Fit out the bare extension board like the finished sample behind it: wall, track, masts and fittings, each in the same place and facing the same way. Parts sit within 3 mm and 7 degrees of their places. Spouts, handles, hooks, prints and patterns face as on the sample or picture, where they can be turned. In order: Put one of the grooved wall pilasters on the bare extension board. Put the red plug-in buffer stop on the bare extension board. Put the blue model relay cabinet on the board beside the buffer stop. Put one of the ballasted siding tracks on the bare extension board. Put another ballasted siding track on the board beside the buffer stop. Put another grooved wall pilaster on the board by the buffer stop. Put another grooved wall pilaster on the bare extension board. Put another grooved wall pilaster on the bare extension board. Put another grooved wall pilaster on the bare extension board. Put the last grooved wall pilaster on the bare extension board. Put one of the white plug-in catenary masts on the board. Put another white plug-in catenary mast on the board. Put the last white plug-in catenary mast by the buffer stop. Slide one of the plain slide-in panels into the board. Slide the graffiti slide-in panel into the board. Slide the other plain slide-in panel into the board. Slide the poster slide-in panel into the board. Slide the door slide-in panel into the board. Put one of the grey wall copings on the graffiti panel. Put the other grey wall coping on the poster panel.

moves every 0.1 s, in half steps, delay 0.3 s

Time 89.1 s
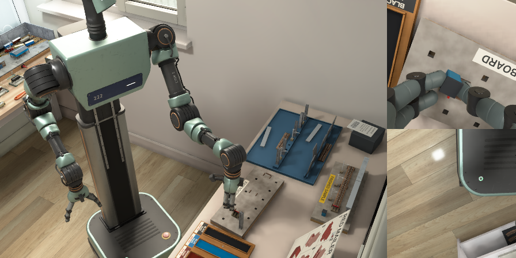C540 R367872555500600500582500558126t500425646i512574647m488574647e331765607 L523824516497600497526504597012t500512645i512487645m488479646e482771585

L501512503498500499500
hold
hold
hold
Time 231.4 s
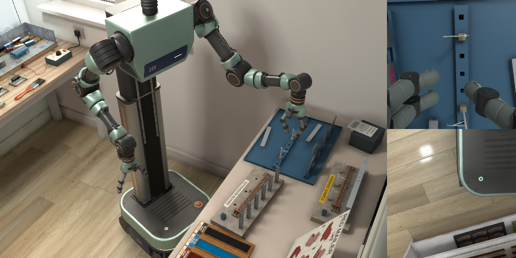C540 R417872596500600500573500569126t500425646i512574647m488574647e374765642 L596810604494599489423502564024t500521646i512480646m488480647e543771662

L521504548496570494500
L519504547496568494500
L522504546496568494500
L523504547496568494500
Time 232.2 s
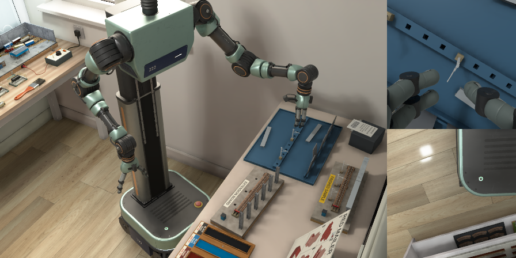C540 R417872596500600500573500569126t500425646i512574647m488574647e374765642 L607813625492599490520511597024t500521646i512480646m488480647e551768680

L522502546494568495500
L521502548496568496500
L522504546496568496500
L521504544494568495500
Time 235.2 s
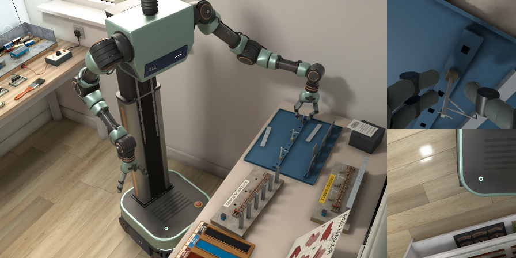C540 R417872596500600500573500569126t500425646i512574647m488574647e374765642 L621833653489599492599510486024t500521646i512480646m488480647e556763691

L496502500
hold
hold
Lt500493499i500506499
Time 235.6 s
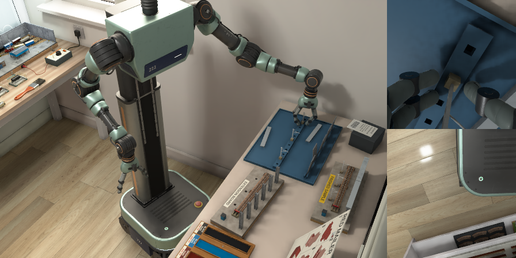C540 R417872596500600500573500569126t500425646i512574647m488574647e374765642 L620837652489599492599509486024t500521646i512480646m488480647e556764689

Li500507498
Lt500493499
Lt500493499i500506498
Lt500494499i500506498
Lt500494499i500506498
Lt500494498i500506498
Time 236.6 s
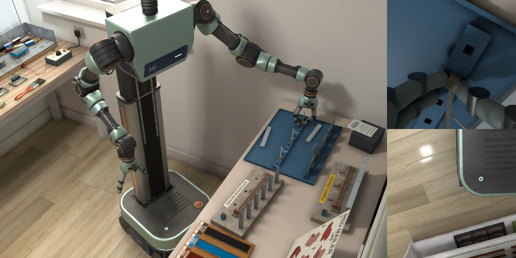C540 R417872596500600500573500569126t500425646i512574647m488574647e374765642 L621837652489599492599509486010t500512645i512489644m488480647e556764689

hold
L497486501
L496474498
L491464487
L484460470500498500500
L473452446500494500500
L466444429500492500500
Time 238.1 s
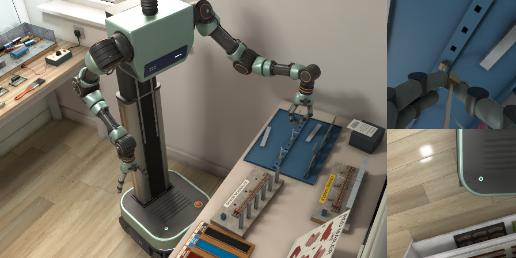C540 R417872596500600500573500569126t500425646i512574647m488574647e374765642 L607812624490599491599509495009t500511645i512489644m488480647e552768678

hold
hold
hold
hold
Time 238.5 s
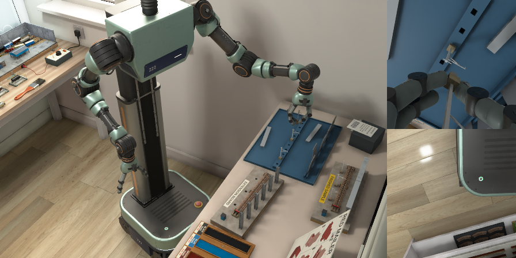C540 R417872596500600500573500569126t500425646i512574647m488574647e374765642 L606810621490599491599510496009t500511645i512489644m488480647e552768676

L498500504
hold
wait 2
B498499496
B494497482
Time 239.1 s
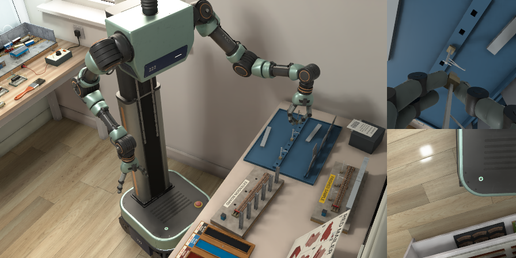C540 R417872596500600500573500569126t500425646i512574647m488574647e374765642 L606810621490599491599510496009t500511645i512489644m488480647e552768677

B487495464
B481493448
B478492440
B478491437
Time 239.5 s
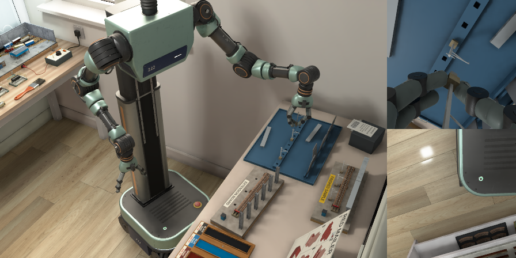C540 R414872597499600500575501566126t500425646i512574647m488574647e373765643 L603811616489599491599510492009t500511645i512489644m488480647e551768675

B480492443
B484494455
B490496470
hold
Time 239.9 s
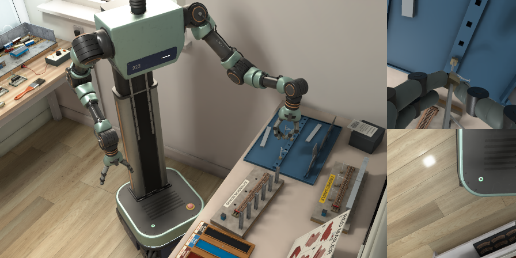C540 R393872610500600500586500550126t500425646i512574647m488574647e362765664 L582810592488599493596510473009t500511645i512489644m488480647e543768658

L503500499
hold
hold
hold
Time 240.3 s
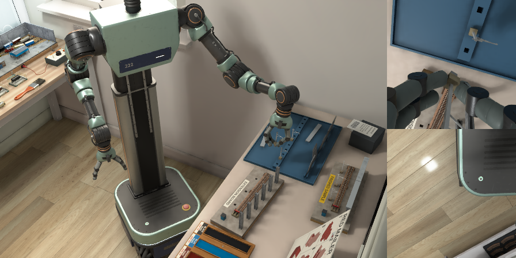C540 R388872614500600500589500546126t500425646i512574647m488574647e360765670 L576810586488599494594510468009t500511645i512489644m488480647e540768653

hold
L488502492
L478514478500498500500
L461524461500494500500
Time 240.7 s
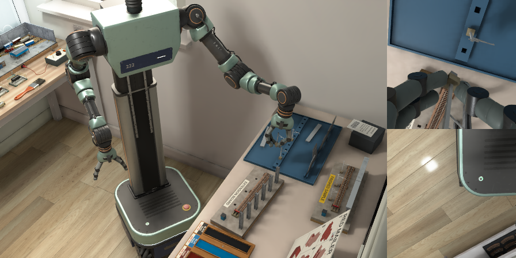C540 R389872613500600500589500546126t500425646i512574647m488574647e360765669 L577810585488599494594510468009t500511645i512489644m488480647e540768653

L448532447500492500500
L439536438500492500500
L436538435499492497500
L436538435499492497500
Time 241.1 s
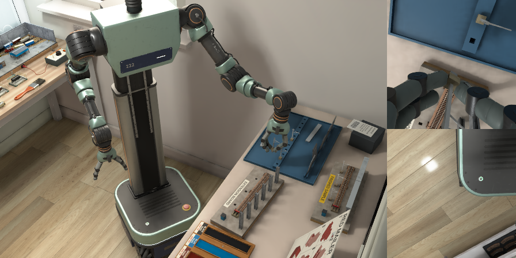C540 R389872613500600500589500546126t500425646i512574647m488574647e360765669 L571814579487599494595510471009t500511645i512489644m488480647e537769650

L443536445500492500500
L460530460
L478528478498496499500
L490524493
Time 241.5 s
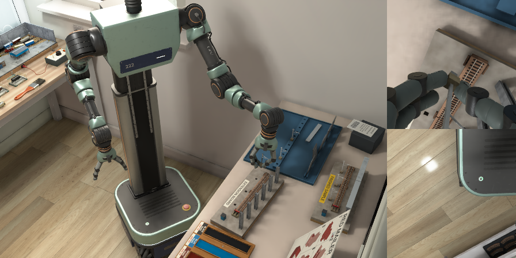C540 R389872613500600500589500546126t500425646i512574647m488574647e360765669 L558823566488599493597510476009t500511645i512489644m488480647e525771639

L496520500
L499510502
L499502502
hold
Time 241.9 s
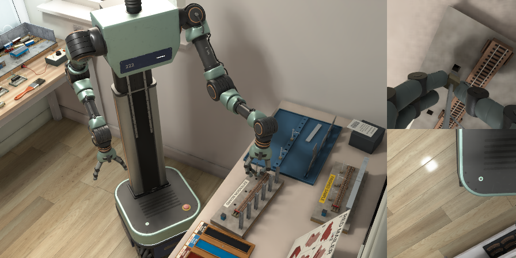C540 R389872613500600500589500546126t500425646i512574647m488574647e360765669 L554829561489599492597509479009t500511645i512489644m488480647e521771634

hold
L500500500501496498500
L502502501501490498500
L502504501499488497500
L501504503500488496500
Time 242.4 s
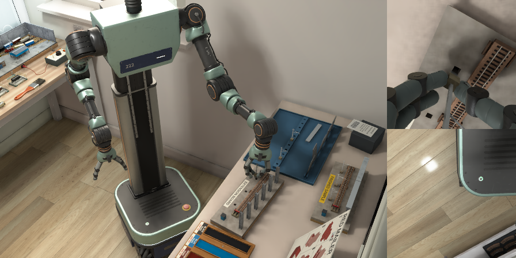C540 R389872613500600500589500546126t500425646i512574647m488574647e360765669 L554830561489599492597509479009t500511645i512489644m488480647e521771634

L501502503501492498500
hold
L499498502
hold
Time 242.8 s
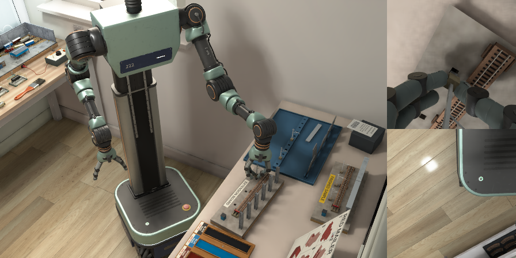C540 R389872613500600500589500546126t500425646i512574647m488574647e360765669 L554831561492599492599507486009t500511645i512489644m488480647e520772635

hold
L499500502
L499504502500502500500
L499506502
L499506502
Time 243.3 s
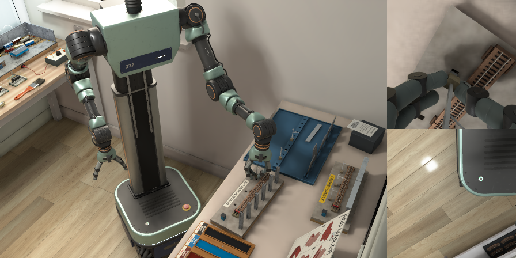C540 R389872613500600500589500546126t500425646i512574647m488574647e360765669 L554832561491599492599508488009t500511645i512489644m488480647e520772635

L499504502
hold
hold
Lt500504499i500497499
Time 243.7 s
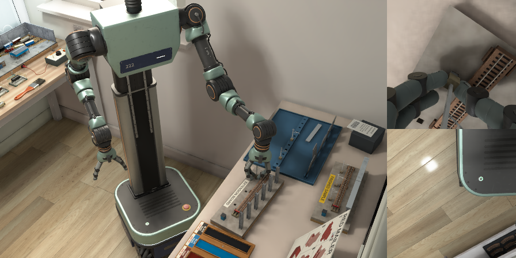C540 R389872613500600500589500546126t500425646i512574647m488574647e360765669 L554833561491599492599508487009t500511645i512489644m488480647e520771635

Lt500503499
Lt500503499
Lt500504500i500497500
Lt500506501i500495501
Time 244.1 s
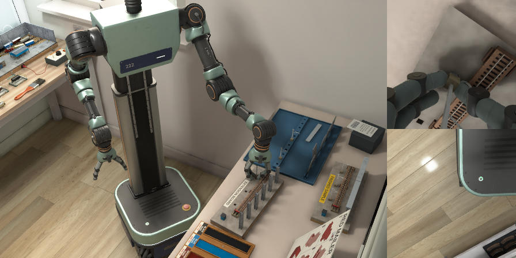C540 R389872613500600500589500546126t500425646i512574647m488574647e360765669 L554833561491599492599508487011t500512644i512487644m488480647e520771635

Li500495502
Lt500506502i500497502
Lt500507502i500498501
L500500500t500508503i500499501
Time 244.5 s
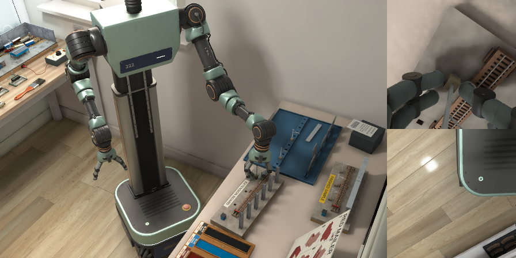C540 R389872613500600500589500546126t500425646i512574647m488574647e360765669 L554833561491599492599508487018t500517644i512483644m488480647e520772635

hold
hold
hold
L505490507t500501500i500500501
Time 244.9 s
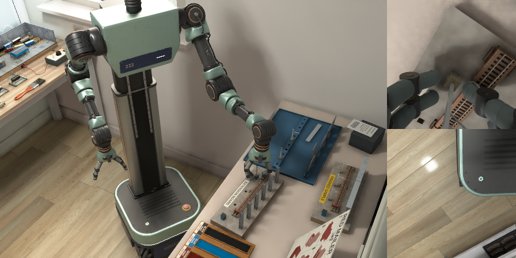C540 R388872613500600500589500546126t500425646i512574647m488574647e360765669 L554833561491599492599507487022t500520645i512481645m488480647e520771635

L508476511
L508460511
L506446510
L503434508
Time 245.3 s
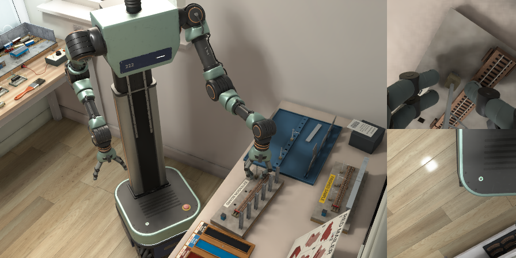C540 R389872613500600500589500546126t500425646i512574647m488574647e360765669 L555832562492599492599507487025t500522646i512480646m488480647e520772635

L498430504501500498500
L488440501502500492500
L478458500505500485500
L468482502507500477500
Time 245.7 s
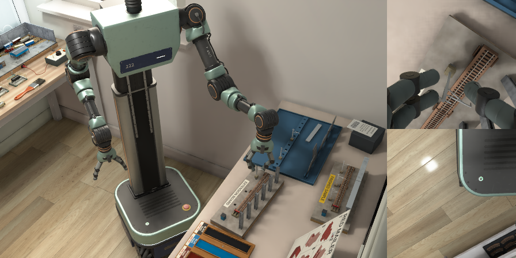C540 R389872613500600500589500546126t500425646i512574647m488574647e360765669 L556818563492599492599507487024t500521645i512480647m488480647e522772636

L463498502508500475500
L470510503507500481500
L481516502504500487500
L495520502
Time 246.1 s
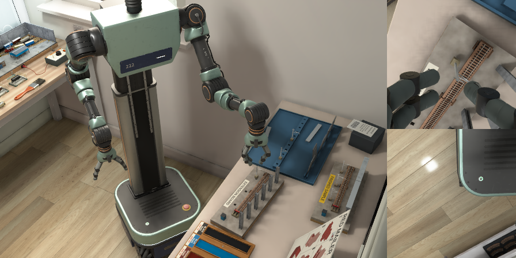C540 R389872613500600500589500546126t500425646i512574647m488574647e360765669 L551813563504600496599495487024t500521645i512480647m488480647e515773635

L501518503
L502514501
L499516502
L499518502
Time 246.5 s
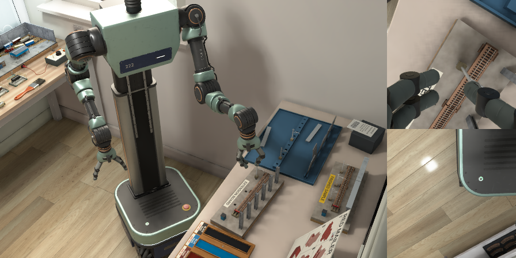C540 R389872613500600500589500546126t500425646i512574647m488574647e360765669 L549817563513599498598487487024t500521645i512480647m488480647e507775634

L499520502
L498518504t500501501
L498516504
L498506504t500502502
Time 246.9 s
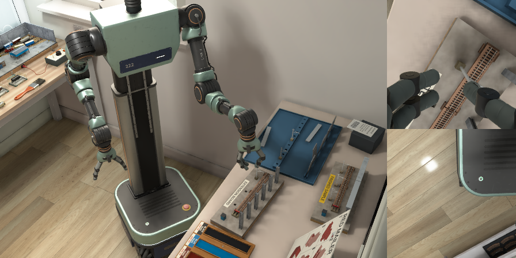C540 R388872613500600500589500546126t500425646i512574647m488574647e360765669 L549819563513599498598486487023t500520645i512480647m488480647e507776634

L498494504
L501478503
L501462503
L499456502
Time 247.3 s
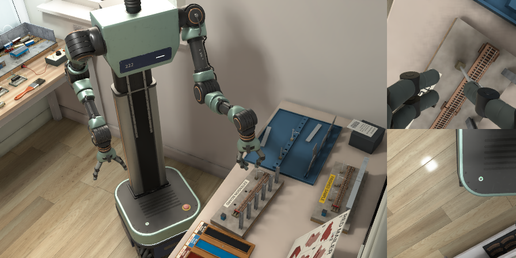C540 R388872613500600500589500546126t500425646i512574647m488574647e360765669 L548819563514599498598486487024t500521645i512480647m488480647e507776634

L497462501t500499499
L497476501
L499492502
hold
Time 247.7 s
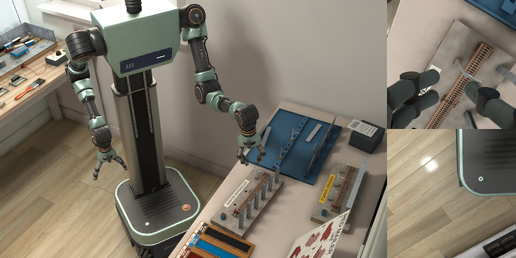C540 R389872613500600500589500546126t500425646i512574647m488574647e360765669 L549812563513599498598487487025t500522646i512480647m488480647e508775633

hold
hold
hold
L509498513
L522500527499500502500
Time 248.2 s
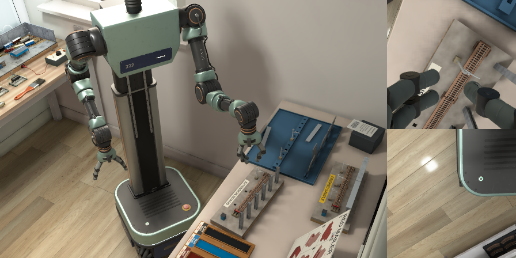C540 R389872613500600500589500546126t500425646i512574647m488574647e360765669 L549810563512599499598488487024t500521645i512480647m488480647e508774633

L539504546497500505500
L554504562498500508500
L565504572498500508500
L569506577498500508500
